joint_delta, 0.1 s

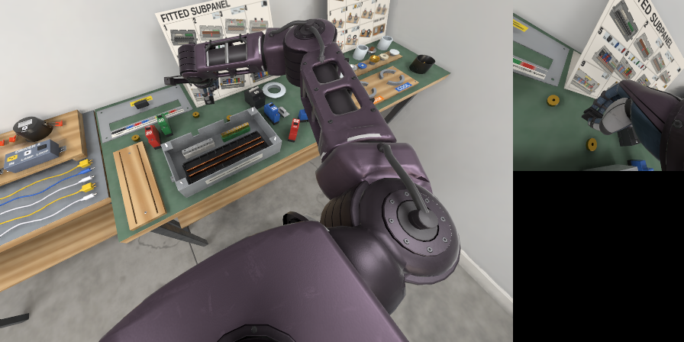R joints 94 29 -106 80 57 -71 87, 634 -143 948, 1 0 -100, 90 -43 1, 9, tips 12 28 104, 20 49 105, 5 50 105, -8 35 48, -18 33 44. Torso joints 659. Base. Camera 107 -34 1361, 41 -23 -88, -50 -87 0

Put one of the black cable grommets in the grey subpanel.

R524517492639492514491491t502515495i498492497m500493497r500500499l500500500 T496 B500500500
